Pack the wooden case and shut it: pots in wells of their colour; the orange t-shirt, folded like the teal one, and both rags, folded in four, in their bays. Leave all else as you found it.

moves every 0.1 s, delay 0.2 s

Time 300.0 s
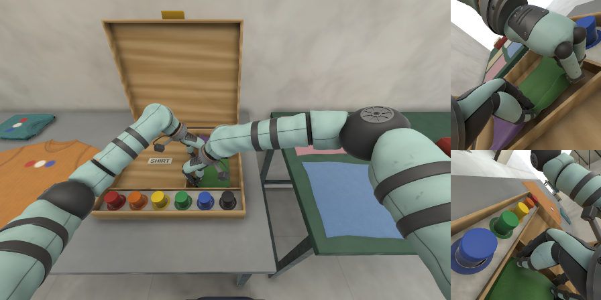C546 R478618325500600500400500503000t511532605i519542606m503543606e564547302 L478618350500600500400500493002t511472605i517458605m504457605e420584288 E500535

L501498499
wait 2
R501498499 L501498499
R502498499
L501498498
hold
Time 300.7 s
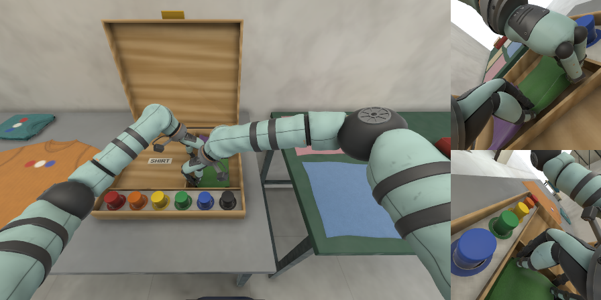C546 R477619325500600500400500503000t511532605i519542606m503543606e564547302 L477619350500600500400500493002t511472605i517458605m504457605e420584288 E500535

L501498499
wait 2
Ri498492497
Rt502512496i498496498m501497498 Lt502489497i501506498m500501499
Rt502501498i499504500m501504499 Lt502497499i501496500m500494500
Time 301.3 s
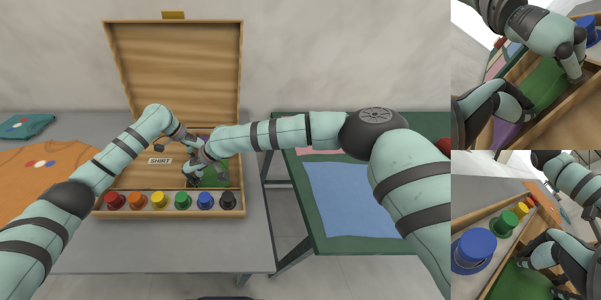C546 R478619325500600500400500503000t511532605i519542606m503543606e564547302 L477619350500600500400500493002t511472605i517458605m504457605e420584288 E500535

Rt502493499i500510500m500511500 Lt501504500i501491500m500489500
Rt502492499i500514500m500511499 Lt501506500i500486501m500489500
Rt502491500i500514500m500509500 Lt501507500i500488499m500492500
Rt500495500i500507499 Lt500503500i500494500
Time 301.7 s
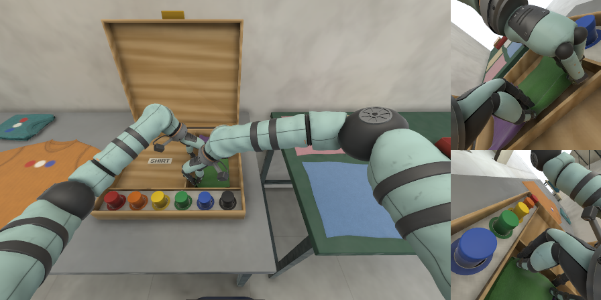C546 R478619325500600500400500503003t511531605i517545606m503547605e564547302 L477619350500600500400500493005t512471605i518455606m504452605e420584288 E500535

Rt500498500m500505501
hold
Rm500504501
Rm500504501
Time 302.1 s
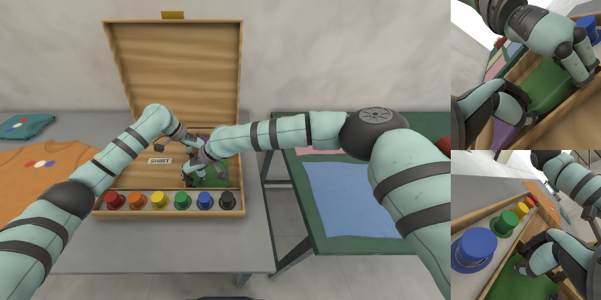C546 R478619325500600500400500503019t513523604i517556605m503553605e564547302 L477619350500600500400500493020t512477605i518444606m504444605e420584288 E500535

Rm500504501
Rm500504501
hold
hold
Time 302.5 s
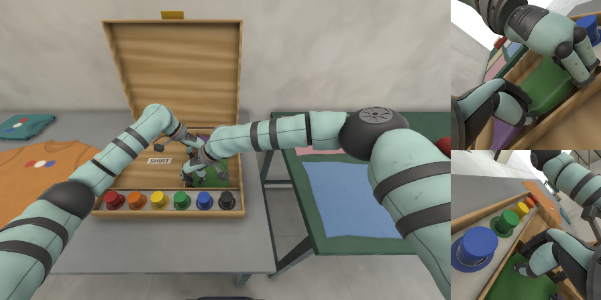C546 R478619325500600500400500503020t513523604i517555605m503555605e564547302 L477619350500600500400500493020t512477605i518444606m504444605e420584288 E500535

hold
hold
hold
hold
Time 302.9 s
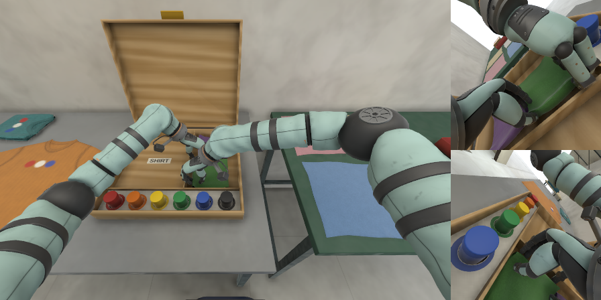C546 R478619325500600500400500503020t513523604i517555605m503556605e564547302 L477619350500600500400500493020t512477605i518444606m504444605e420584288 E500535

R500496499 L500495498
R500492499 L500492498
R500489498m500499500 L500489499
R500487498 L500487499
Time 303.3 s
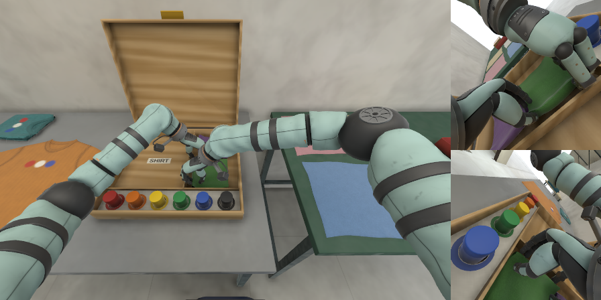C546 R478618325500600500400500503021t513523604i517555605m503557606e564547302 L477618350500600500400500493020t512477605i518444606m504444605e420584288 E500535

R501486499m500498499e499492500 L501485498
R501484499 L501484499
R501482499m500499500 L500483500
R501481498 L499482500
